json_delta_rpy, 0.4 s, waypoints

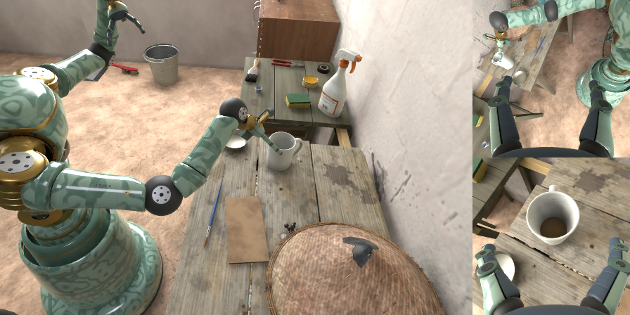R 652 -135 118, 67 4 -74, 6 -100 0, 83, tips 0 -65 86, 0 65 87. L 343 182 315, 6 -81 -59, -94 15 -30, 83, tips 0 50 96, 0 -49 97. Camera 342 -634 655, 26 63 -73, 93 -36 3

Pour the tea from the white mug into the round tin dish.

{"right": {"position": {"x": 17.8, "y": -0.8, "z": -19.1}, "thumb": {"thumb_x": 0.0, "thumb_y": 5.0, "thumb_z": 4.0}, "index": {"index_x": 0.0, "index_y": -5.0, "index_z": 4.0}}, "left": {"position": {"x": 0.2, "y": -0.1, "z": -0.1}}}
